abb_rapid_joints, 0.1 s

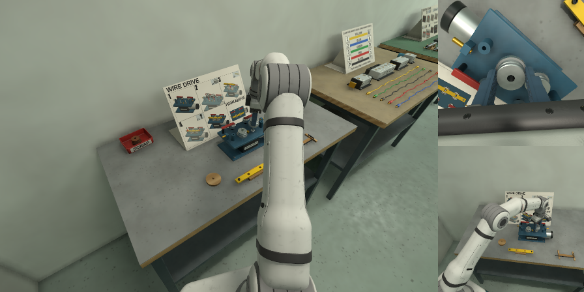R joints 18 45 68 0 66 -83, 694 -204 145, 0 0 -100, -91 42 0, 38. Torso joints 480. Base. Camera 4 130 696, 70 -18 -69, -24 -97 0
MoveAbsJ [17.8,45.4,68.5,0.0,65.9,-82.9], vmax, fine, tool0;
g_MoveTo 38.3;
Set_torso [480.0];
Set_base [0.0,0.0,0.0];

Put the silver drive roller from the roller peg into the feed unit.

MoveAbsJ [17.8,45.6,68.9,0.1,65.4,-83.0], vmax, fine, tool0;
g_MoveTo 0.9;
